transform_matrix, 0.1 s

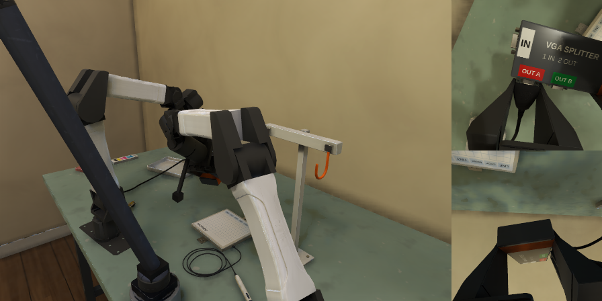R 327 137 135, 81 4 -58, -16 97 -15, 62. L 409 197 169, 42 -30 -86, -91 -19 -37, 33. Camera -274 -411 506, 73 60 -33, 64 -77 0
right matrix: -0.561 -0.164 0.812 0.327 -0.221 0.974 0.045 0.137 -0.798 -0.154 -0.583 0.135; gripper: 0.062
left matrix: 0.050 -0.908 0.416 0.409 -0.935 -0.189 -0.301 0.197 0.352 -0.374 -0.858 0.169; gripper: 0.033

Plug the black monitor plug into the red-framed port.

right matrix: -0.548 -0.149 0.823 0.324 -0.226 0.974 0.025 0.134 -0.805 -0.172 -0.568 0.136; gripper: 0.051
left matrix: 0.045 -0.910 0.412 0.408 -0.937 -0.182 -0.299 0.194 0.347 -0.373 -0.860 0.169; gripper: 0.028
